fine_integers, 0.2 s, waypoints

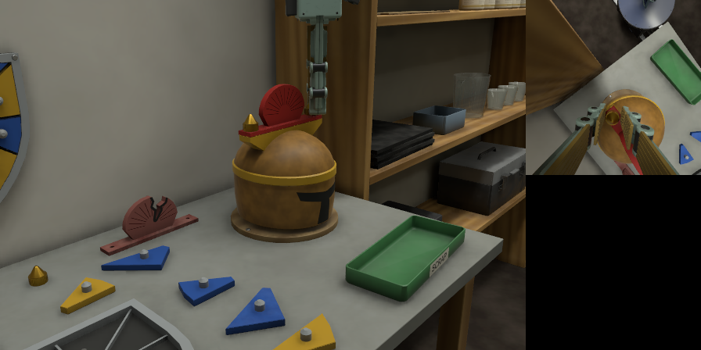R 697 440 238, 0 0 -100, -71 71 0, 33. Camera 49 1241 420, 68 -67 -32, -71 -71 -3
69675,44033,23754,12029,-28976,-27,3292

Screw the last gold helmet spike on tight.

69952,43777,23756,17029,-26449,-44,3291
